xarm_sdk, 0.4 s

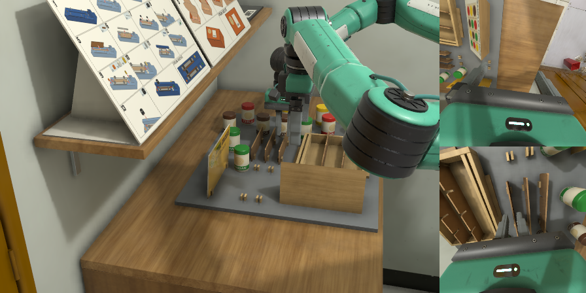R 632 -234 88, 0 0 -100, 100 -1 0, 18. L 542 154 280, 0 0 -100, 0 100 0, 110. Base. Camera 425 1141 723, 25 -86 -44, -96 -27 -2
right.set_servo_cartesian([632.1, -233.7, 87.7, 179.8, 0.0, 89.6])
right.set_gripper_position(142)
left.set_servo_cartesian([542.0, 154.2, 280.1, 179.8, 0.0, -180.0])
left.set_gripper_position(850)
base.move(0.0, 0.0, 0.0)

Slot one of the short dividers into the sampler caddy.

right.set_servo_cartesian([632.1, -233.7, 54.6, 179.7, 0.0, 89.6])
left.set_servo_cartesian([542.4, 154.1, 279.8, 179.8, -0.1, -180.0])
base.move(0.2, 0.0, 0.0)
